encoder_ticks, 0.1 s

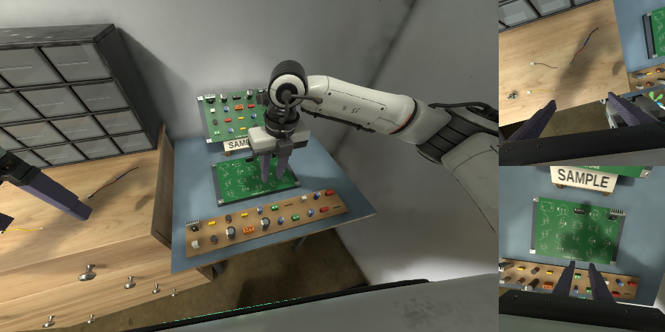R joints 81 32 -75 106 -96 101 65, 431 -116 948, 1 0 -100, 13 -99 0, 34. L joints 88 80 -66 125 -77 109 -133, 330 350 1036, 0 0 -100, 0 -100 0, 128. Torso joints 364. Base. Head -8 49. Camera 147 -11 1330, 65 -9 -75, -14 -99 0
2966,2415,1191,3257,959,3200,2785,34,3053,2957,1300,3467,1173,3284,532,128,364,0,0,2048,1957,2605

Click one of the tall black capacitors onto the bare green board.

2970,2416,1155,3359,978,3177,2894,34,3053,2958,1300,3468,1173,3284,532,128,364,0,0,2048,1957,2604
